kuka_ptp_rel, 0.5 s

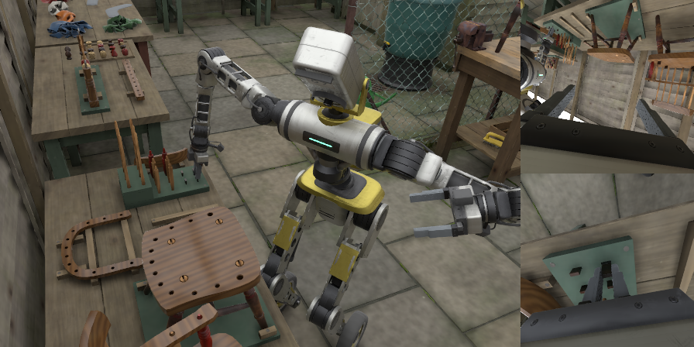R joints 28 112 -114 104 44 3 69, 42 -574 60, 12 -8 -99, 52 86 0, 17. L joints 131 123 -95 122 147 -84 -48, 254 328 474, 38 -86 -34, 91 41 0, 110. Torso joints 316. Base. Camera 1049 451 1089, -67 -47 -58, -59 81 3

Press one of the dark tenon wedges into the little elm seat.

R: PTP_REL {A1 23.45, A2 17.24, A3 1.03, A4 24.07, A5 -3.95, A6 -23.46, A7 -4.18}
R: GRIP(0.3)
L: PTP_REL {A1 -0.02, A2 -0.03, A3 -0.06, A4 0.06, A5 -0.05, A6 0.08, A7 0.00}
